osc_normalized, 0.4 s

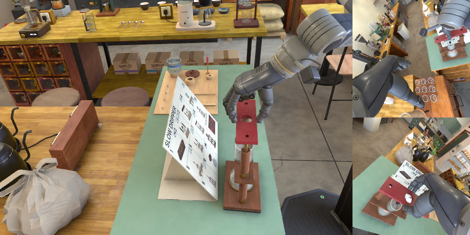R 563 141 1180, 6 -4 -100, 92 -39 7, 41, tips 15 19 125, 23 76 125, 6 76 126, -10 43 56, -22 42 51. L 362 369 1349, 0 0 -100, -100 0 0, 96, tips 15 12 123, 21 -106 124, 4 -106 125, -13 -107 122, -28 -104 102. Base. Camera 827 661 1613, -14 -79 -60, -97 24 -8

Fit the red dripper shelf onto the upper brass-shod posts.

[0.003, 0.001, -0.034, -0.018, -0.075, 0.000, 0.45, 0.000, 0.000, 0.000, 0.000, 0.000, 0.000, 0.000, 0.000, 0.000, 0.000, 0.000, 0.000, 0.000, 0.000, 0.000, 0.000, 0.000, 0.000, 0.000, 0.000, 0.000, -1.00, 0.000, 0.000, 0.000, 0.000, 0.000, 0.000, 0.000, 0.000, 0.000, 0.000, 0.000, 0.000, 0.000, 0.000, 0.000, 0.000, 0.000, 0.000]
